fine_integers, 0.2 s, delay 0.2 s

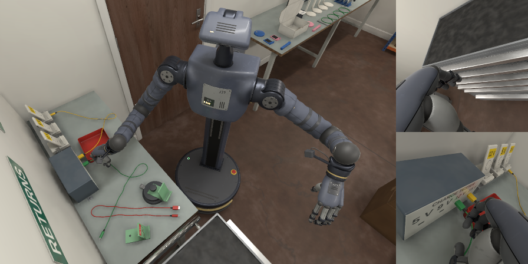R 447 -465 100, 19 -5 -98, -9 -100 3, 14, tips 18 26 106, 17 68 108, 7 44 74, -10 40 66, -22 39 59. L 432 457 322, 0 0 -100, -100 0 0, 96, tips 15 12 123, 21 -106 124, 4 -106 125, -13 -107 122, -28 -104 102. Base. Camera 839 125 1107, -59 -16 -79, -31 95 4
44713,-46495,10049,30818,-1388,2998,1446,1755,2645,10610,1727,6802,10753,652,4380,7378,-1006,3995,6565,-2155,3857,5894,43225,45664,32194,22205,-22210,-8,9600,1502,1198,12309,2112,-10565,12424,400,-10618,12530,-1256,-10691,12154,-2816,-10436,10223,0,0,0

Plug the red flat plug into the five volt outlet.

45825,-36352,11803,30673,6423,2272,1503,1809,2592,10659,1724,6806,10748,652,4387,7361,-1018,3982,6482,-2132,3943,5942,43245,45644,32242,22209,-22211,-2,9600,1502,1196,12309,2112,-10564,12424,400,-10617,12531,-1257,-10692,12154,-2817,-10435,10223,15,0,6
